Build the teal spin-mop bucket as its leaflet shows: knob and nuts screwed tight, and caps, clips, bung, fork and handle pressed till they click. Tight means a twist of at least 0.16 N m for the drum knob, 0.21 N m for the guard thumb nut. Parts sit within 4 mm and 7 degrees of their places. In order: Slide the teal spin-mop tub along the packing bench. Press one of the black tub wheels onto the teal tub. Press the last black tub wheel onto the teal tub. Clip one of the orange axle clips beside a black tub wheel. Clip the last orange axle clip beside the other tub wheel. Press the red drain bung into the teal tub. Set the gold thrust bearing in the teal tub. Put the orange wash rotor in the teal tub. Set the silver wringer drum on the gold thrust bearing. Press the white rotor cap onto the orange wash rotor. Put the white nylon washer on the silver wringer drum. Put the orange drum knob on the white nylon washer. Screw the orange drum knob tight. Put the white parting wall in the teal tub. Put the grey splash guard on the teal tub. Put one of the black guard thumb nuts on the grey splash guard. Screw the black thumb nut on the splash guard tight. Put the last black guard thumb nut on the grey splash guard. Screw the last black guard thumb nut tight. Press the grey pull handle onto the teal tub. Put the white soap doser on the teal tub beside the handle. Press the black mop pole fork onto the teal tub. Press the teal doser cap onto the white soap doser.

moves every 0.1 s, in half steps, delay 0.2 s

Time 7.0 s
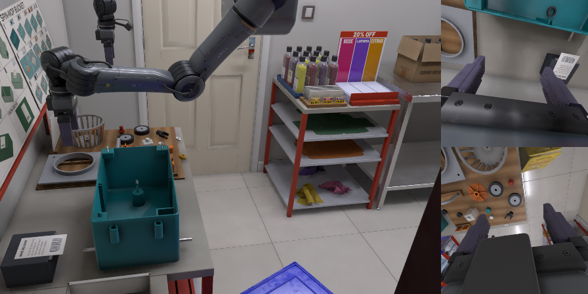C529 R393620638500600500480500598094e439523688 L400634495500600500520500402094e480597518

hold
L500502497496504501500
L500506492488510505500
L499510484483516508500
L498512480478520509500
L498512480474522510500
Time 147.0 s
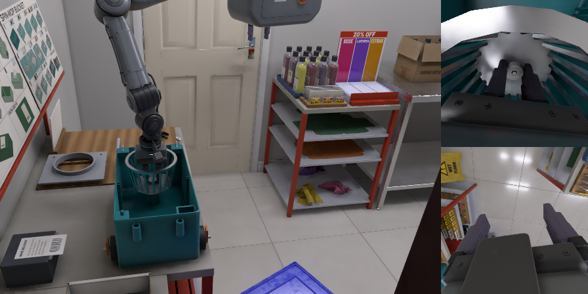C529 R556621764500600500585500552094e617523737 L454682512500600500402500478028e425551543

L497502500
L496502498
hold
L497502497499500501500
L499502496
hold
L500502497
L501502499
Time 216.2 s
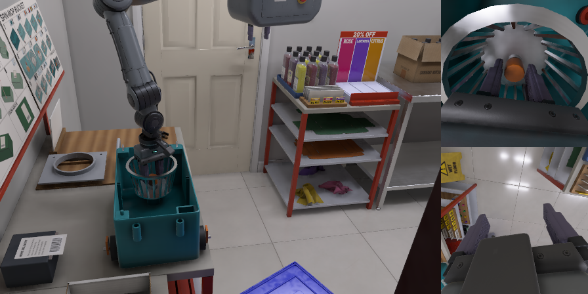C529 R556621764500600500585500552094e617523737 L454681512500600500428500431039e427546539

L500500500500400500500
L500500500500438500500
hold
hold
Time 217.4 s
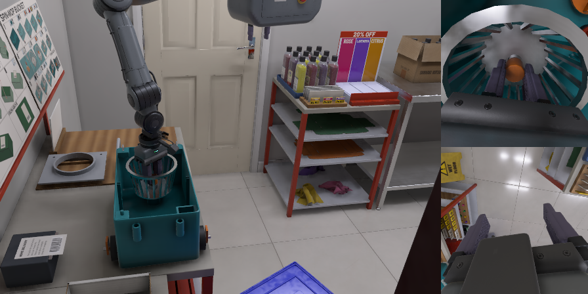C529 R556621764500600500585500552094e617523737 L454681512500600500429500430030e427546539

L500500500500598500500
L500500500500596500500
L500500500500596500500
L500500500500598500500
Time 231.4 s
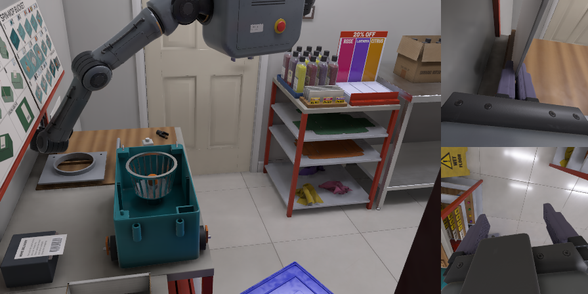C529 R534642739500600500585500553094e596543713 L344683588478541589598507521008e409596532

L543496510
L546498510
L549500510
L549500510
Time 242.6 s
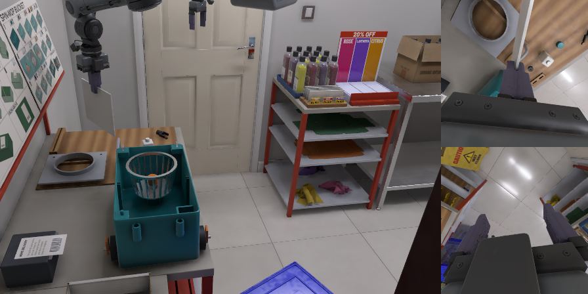C529 R475609766500600500548500588094e542511774 L399627567499600500571500571003e452536523

L561478424501472499500
L561478424501472499500
L560478423500472500500
L560478423500472500500
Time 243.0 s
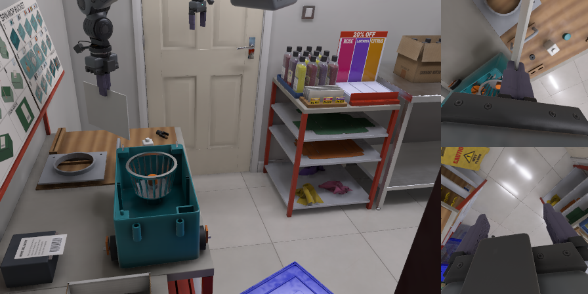C529 R475609766500600500548500588094e542511774 L412623550499600501554500584003e464517512

L560480423499472499500e556432490
L555488429499474499500
L549494438500478500500
L547498439500478500500
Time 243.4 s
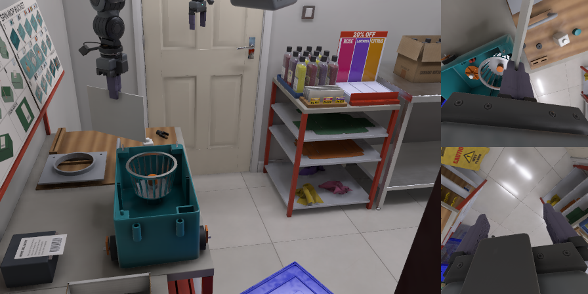C529 R475609766500600500548500588094e542511774 L425618533499600500534500594003e476499509

L550502436500476500500
L556508428500474500500
L563512420499472499500
L564514419500470500500e530488497
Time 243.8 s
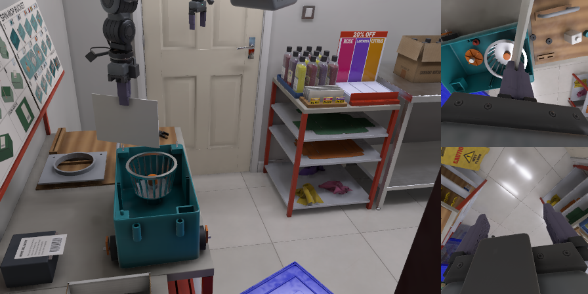C529 R475609766500600500548500588094e542511774 L436618518499600500516500599003e484491509

L563512420500472500500e529494496
L558512424500474500500e526498496
L552512432499476499500e520502495
L540514448499480499500
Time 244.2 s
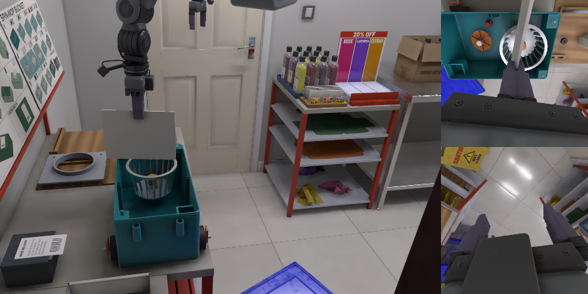C529 R475609766500600500548500588094e542511774 L450621500499600501494499600003e491487508

L526516466499486501500
L512510484
hold
hold
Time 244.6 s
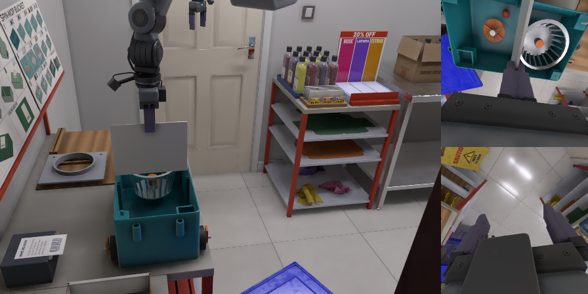C529 R475609766500600500548500588094e542511774 L459624488499600500479500598003e494489507

hold
L505500503498500504500
L510500502500500508500
L508498500500500506500
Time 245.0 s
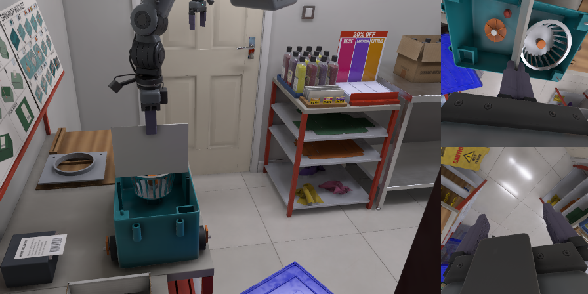C529 R475609766500600500548500588094e542511774 L459625488499600500479500598003e494489507

hold
hold
hold
L500500500
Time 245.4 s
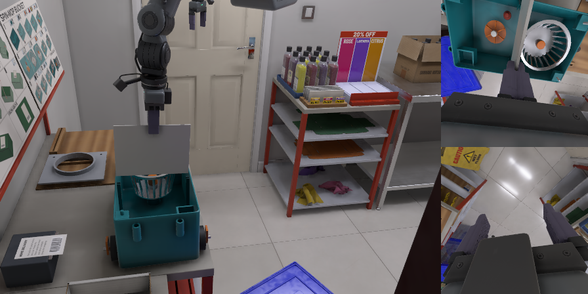C529 R475609766500600500548500588094e542511774 L461625488495600499479500598003e496488507

L500504500
L500508500499500501500
L500508500
L503508500
L506504500
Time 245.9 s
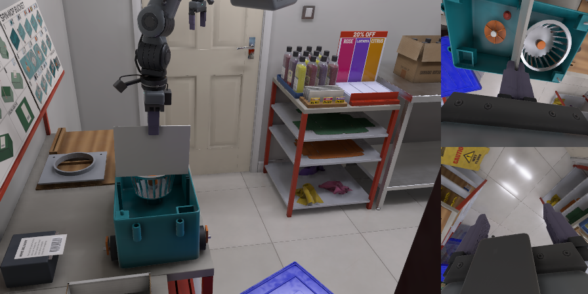C529 R475609766500600500548500588094e542511774 L461626488495600499479500598003e496489507

L507500502
L503500500
L499504499502500496500
L496506498502500493500
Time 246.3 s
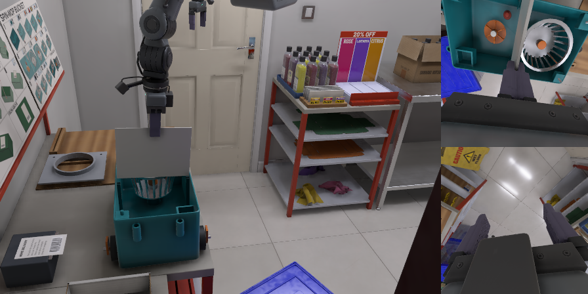C529 R475609766500600500548500588094e542511774 L462627488494600498479500598003e496489507

L496506498500500494500
L497504500500500494500
L497504500
L497506500502500496500
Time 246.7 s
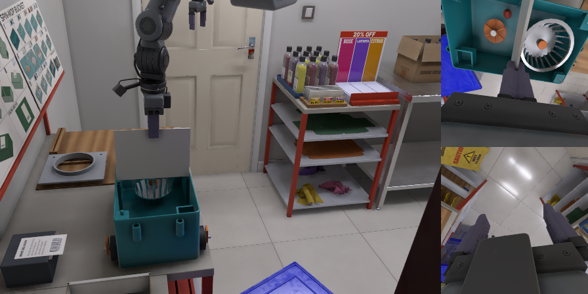C529 R475609766500600500548500588094e542511774 L461628488497600499479500598003e494491506

L497508500
L499510499
L499510499
L500508500
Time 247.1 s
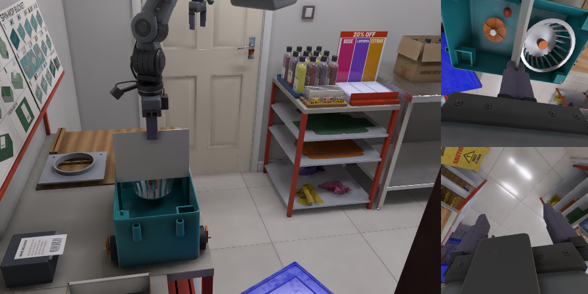C529 R475609766500600500548500588094e542511774 L460629488500600500479500598003e491492506

L500510500
L500510500
L500508500
L499504499
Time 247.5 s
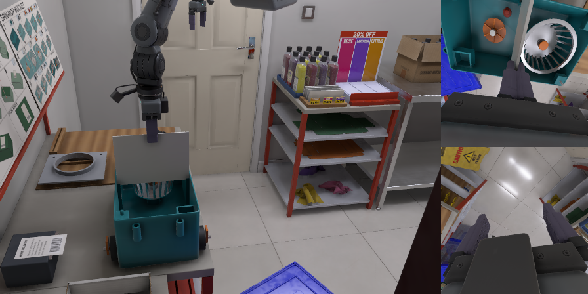C529 R475609766500600500548500588094e542511774 L460632488500600500479500598003e490494506

hold
hold
hold
L500522500
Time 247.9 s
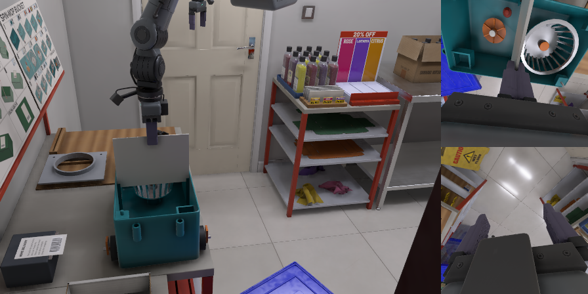C529 R475609766500600500548500588094e542511774 L460633488500600500479500598003e489495506

L500546500
L500560503
L500564500
L500564500
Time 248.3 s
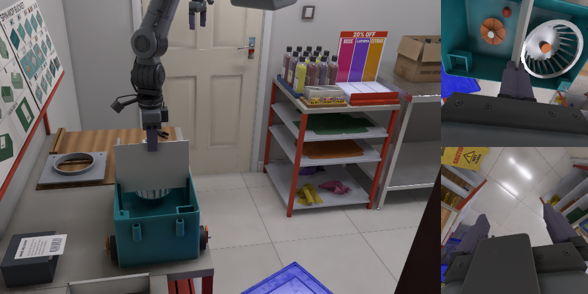C529 R475609766500600500548500588094e542511774 L460640488500600500479500598003e487499505

L500564500
L500564500
L499562499
L499552499
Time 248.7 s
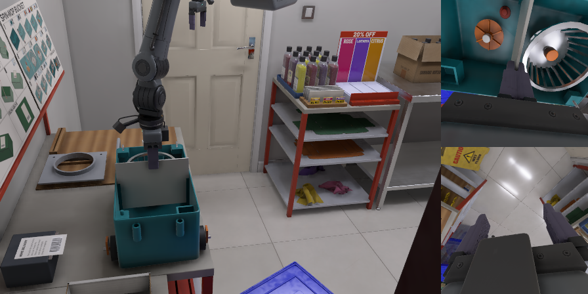C529 R475609766500600500548500588094e542511774 L460655488500600500479500598003e478511506

L500542500
L500532500
L500522500
L500510500
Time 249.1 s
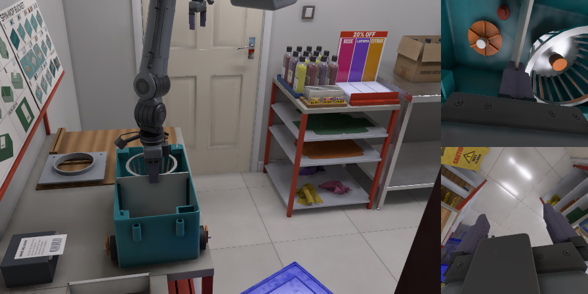C529 R475609766500600500548500588094e542511774 L459666488500600500479500598003e471522509

hold
hold
L500502500500500500515
hold
hold
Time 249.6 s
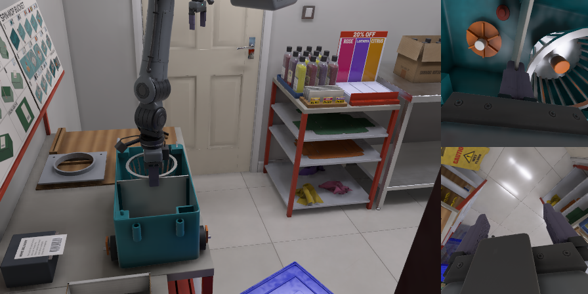C529 R475609766500600500548500588094e542511774 L459668488500600500479500598003e469525510

hold
hold
hold
L501482501
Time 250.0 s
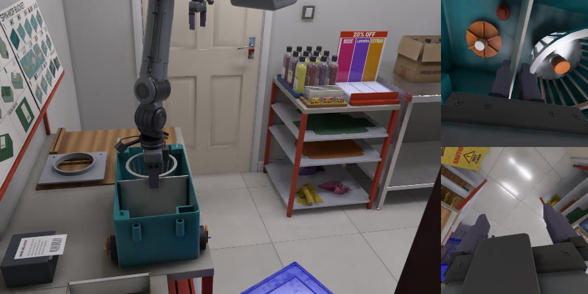C529 R475609766500600500548500588094e542511774 L459668488500600500479500598018e469526510

L500464503500502500510
L491454508499506501500
L482456519500512500500e517456495
L467468532500520500500e509470498
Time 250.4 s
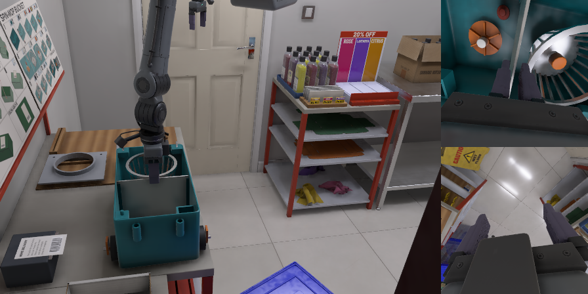C529 R475609766500600500548500588094e542511774 L459663488500600499480501598018e471522508

L456482544500528500500
L447486555500534500500
L446486556500536500500
L444486558501536499500
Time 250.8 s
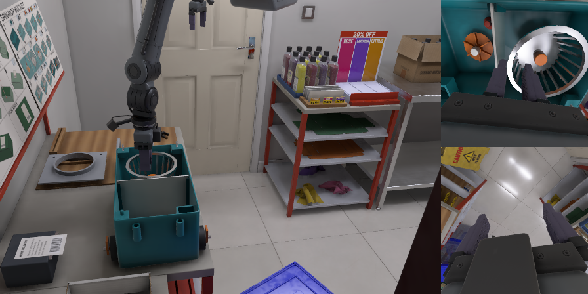C529 R475609766500600500548500588094e542511774 L452657497499600499498501600028e474515507

L444486558501536499500
L446486556500536500500
L449488554500534500500
L452492548500530500500
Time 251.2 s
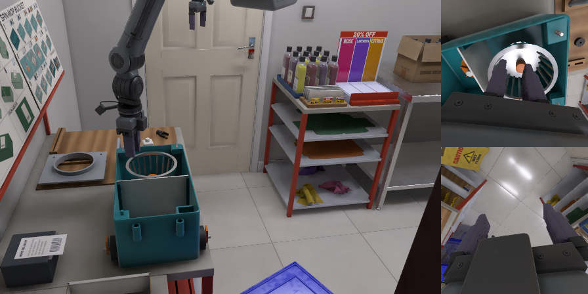C529 R475609766500600500548500588094e542511774 L439653510499600500526500597028e472515508

L458496543500526500500
L464500538500524500500
L465504536500522500500
L467508535500522500500
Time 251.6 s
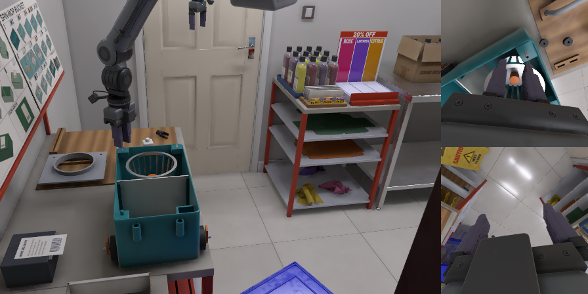C529 R475609766500600500548500588094e542511774 L429652520499600500547501588028e469518509

L467514535500522500500
L464522538500524500500
L458528543500528500500
L450534550500532500500
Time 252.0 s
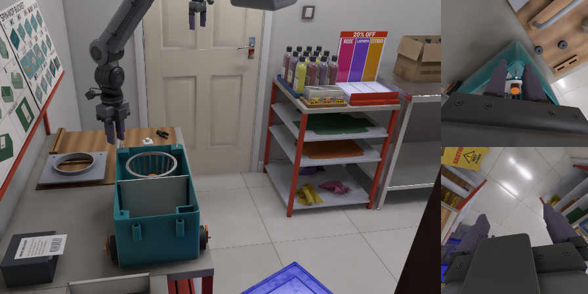C529 R475609766500600500548500588094e542511774 L422654528499600500562500579028e465523512

L449536554500534500500
L446538556500534500500e456550544
L446542556499536501500e453550553
L443548559499536501500
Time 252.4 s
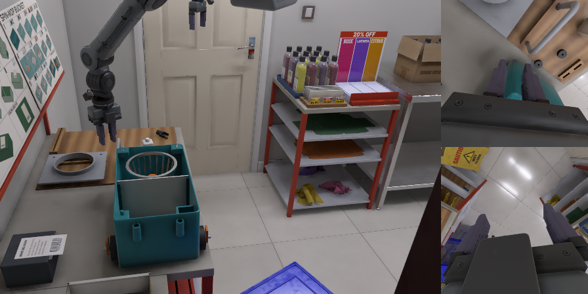C529 R475609766500600500548500588094e542511774 L411662539500600500579500561028e457534518

L446554556500536500500
L447558555500534500500
L450558550500532500500
L461546540500526500500
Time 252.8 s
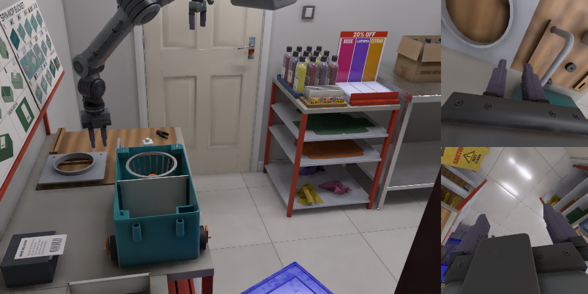C529 R475609766500600500548500588094e542511774 L399673552500600500593500536028e447547532

L473532527499518501500
L487516512
L496504504
hold
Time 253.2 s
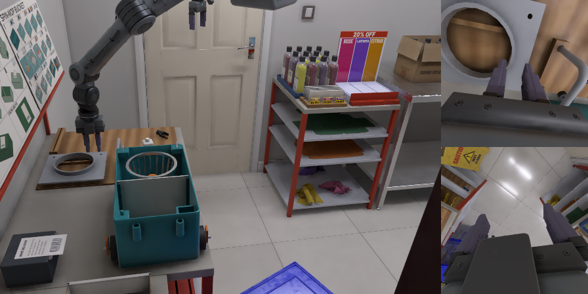C529 R475609766500600500548500588094e542511774 L391682561500600500598500520028e441557548

hold
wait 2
L500500497
hold
hold
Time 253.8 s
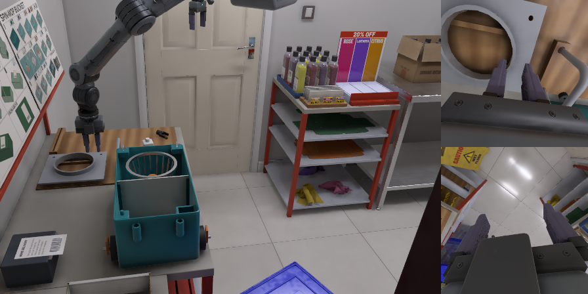C529 R475609766500600500548500588094e542511774 L391682561500600500598500520028e441558549

hold
L500520500
L500540500
L500550503501500499500
L497550500
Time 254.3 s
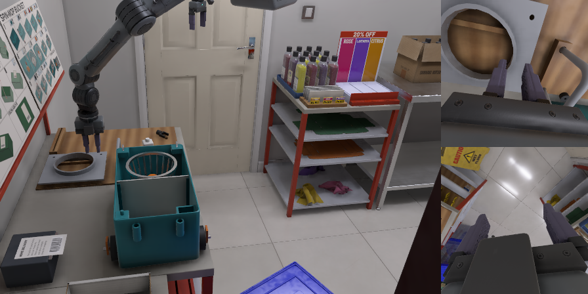C529 R475609766500600500548500588094e542511774 L391684560499600500598501520028e441559550

L499542501501500501500
L499534501501500501472
L497518500
hold
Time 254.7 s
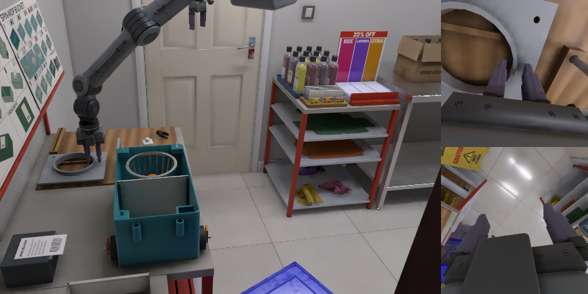C529 R475609767500600500548500588094e542511774 L391695561500600501598500520028e443570563

hold
hold
hold
hold
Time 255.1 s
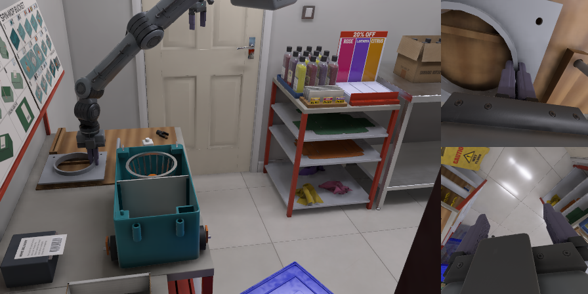C529 R475609766500600500548500588094e542511774 L390697561500600501598500520007e444573569

hold
L501478499
L503452497
L508428488
L523418487
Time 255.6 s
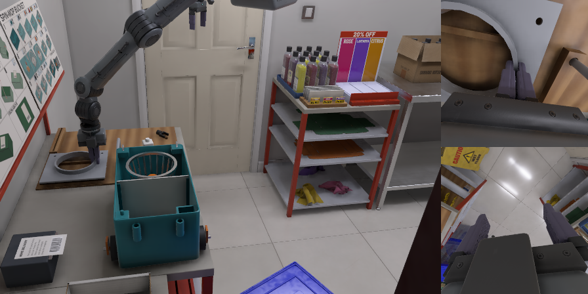C529 R475609767500600500548500588094e542511774 L391694561500600501598500520007e443571565

L535414482e523428394
L538412479
L538416479
L534422481
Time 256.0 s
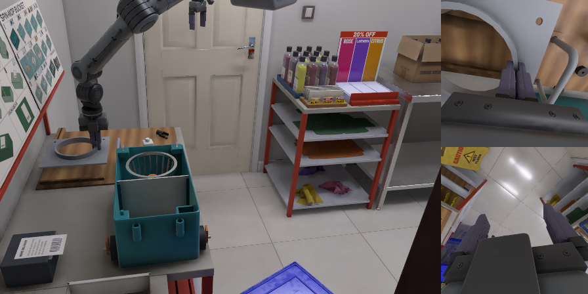C529 R475609766500600500548500588094e542511774 L397676557499600501598500520007e444554540

L531434483
L528442486
L534448483
L541454477
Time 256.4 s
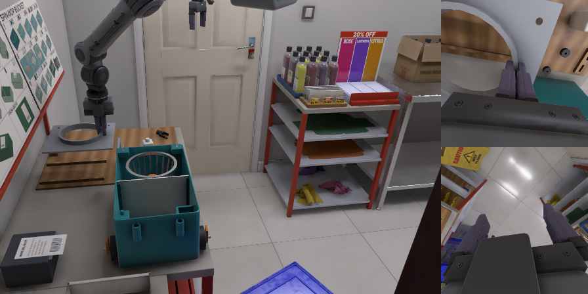C529 R475609766500600500548500588094e542511774 L404660553500600501598500520007e451541526

L550466472
L556480469
L561492467
L563498465
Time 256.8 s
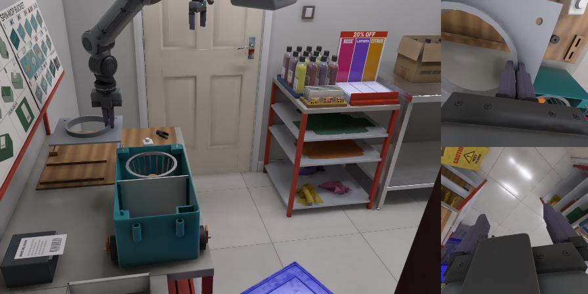C529 R475609766500600500548500588094e542511774 L414651547500600501598500520007e458531517

L563498465
L563498465
L572500460500498500500
L582500456
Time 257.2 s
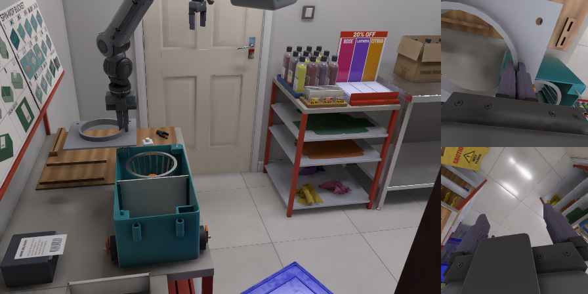C529 R475609766500600500548500588094e542511774 L428650540500600501598500520007e465523512

L588498451
L591498451e535464488
L591500451
L585500454
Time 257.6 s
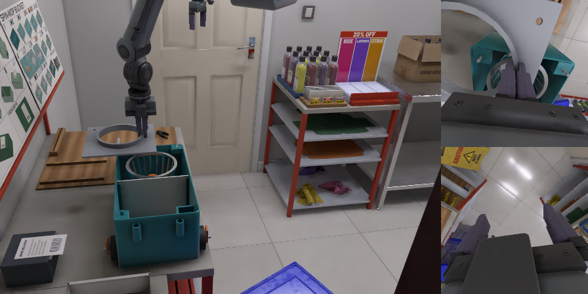C529 R475609766500600500548500588094e542511774 L447650529500600501598500521007e471514509

L575498457
L563500465
L550504472
L538508479499498501500
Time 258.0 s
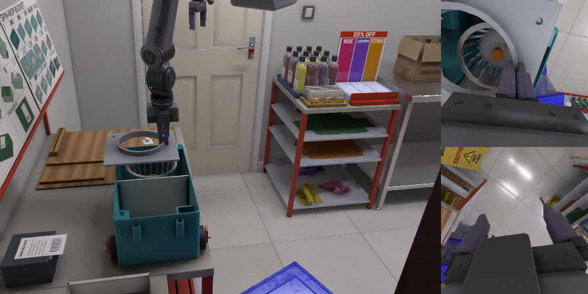C529 R475609766500600500548500588094e542511774 L464650520500600501598500521007e476507507

L520506490
L506500497
L499498499
hold
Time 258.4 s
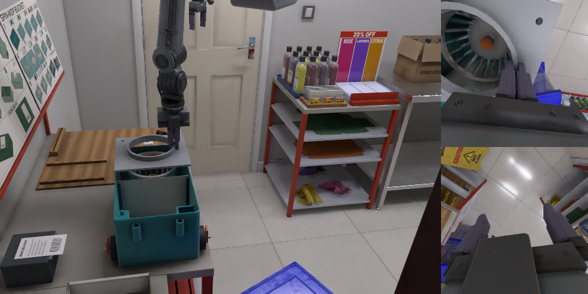C529 R475609766500600500548500588094e542511774 L471652516500600501598500522007e477507507

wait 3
L499498501
hold
L497500500
hold
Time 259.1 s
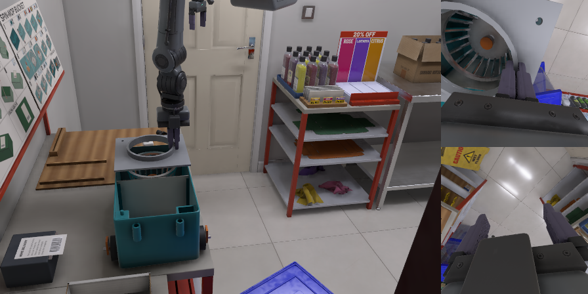C529 R475609766500600500548500588094e542511774 L471651516500600501598500522007e477506507

hold
L500502500
L500508500
L500506500501500501500
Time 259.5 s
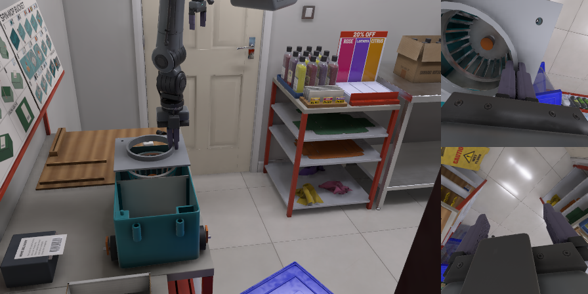C529 R475609766500600500548500588094e542511774 L471652516500600501598500522007e476507507

hold
hold
hold
hold
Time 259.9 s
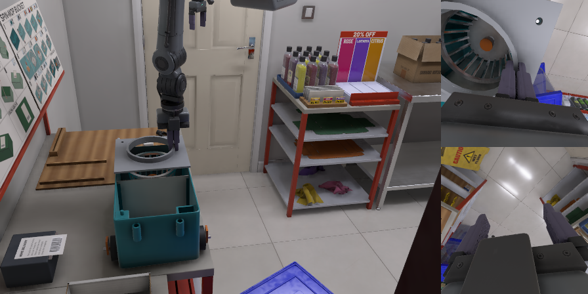C529 R475609766500600500548500588094e542511774 L471653516500600501598500522007e476508507

L499504499499500501500
L499508499
L500510500
L500508500
L499508499
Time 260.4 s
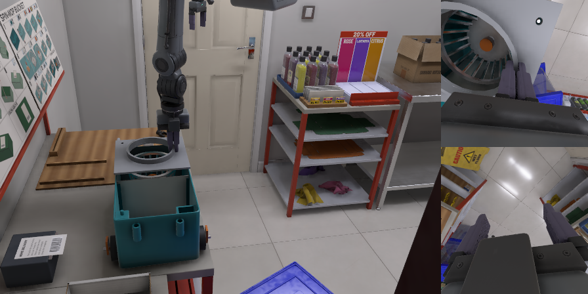C529 R475609766500600500548500588094e542511774 L471654516499600501598500522007e475509507

L500508497
L501510499
L500510500
L500508500
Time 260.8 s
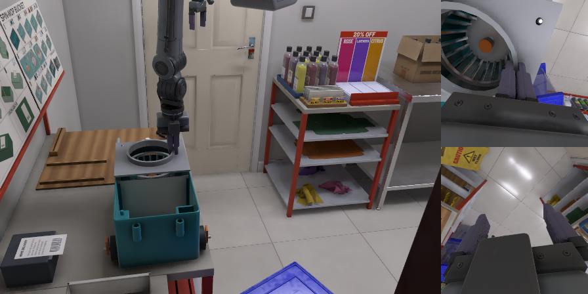C529 R475609766500600500548500588094e542511774 L471656516499600501598500522007e474511507

L499508499
L500510500
L500508500
L500504500
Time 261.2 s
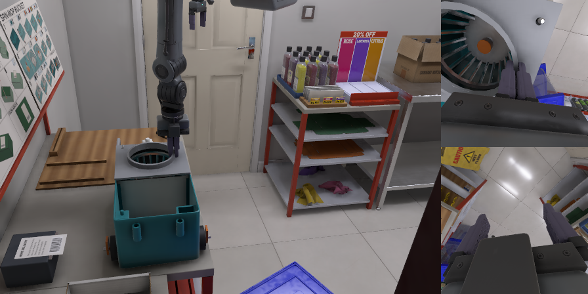C529 R475609766500600500548500588094e542511774 L471659516499600501598500522007e473513508

hold
hold
L500500500
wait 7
L500500500500500500511
hold
hold
hold
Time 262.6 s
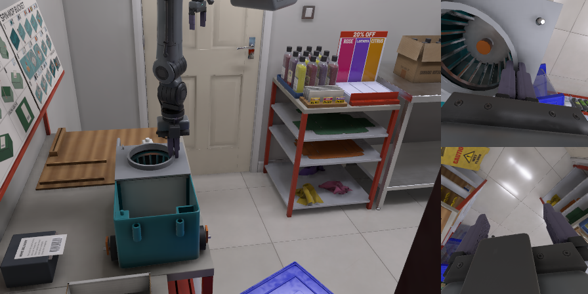C529 R475609766500600500548500588094e542511774 L471659516499600501598500522007e473514508

hold
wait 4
L500498500
L500482500
L497466503500500500528
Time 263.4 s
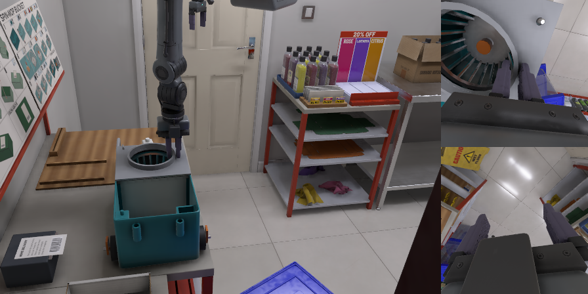C529 R475609766500600500548500588094e542511774 L471659516499600501598500522018e473514508

L485464519
L475470541500502500500
L467484556
L462498563
